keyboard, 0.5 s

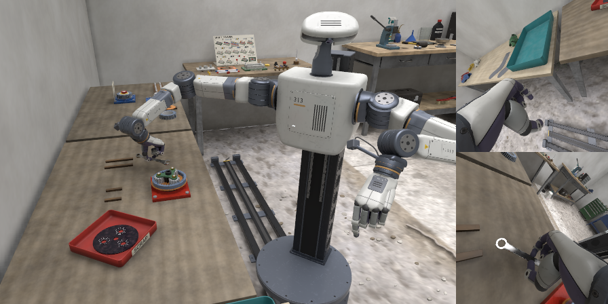R -326 668 1303, 0 100 0, 53 0 85, 2, tips 18 34 106, 19 56 107, 6 45 64, -10 43 57, -22 41 52. L 332 543 693, 0 100 0, 66 0 76, 32, tips 15 -14 124, 15 -79 126, 6 -43 74, -9 -40 66, -21 -39 60. Base. Camera 705, 0 44 90, 100 1 0

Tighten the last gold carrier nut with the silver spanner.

R> a40 s27 q29 x2
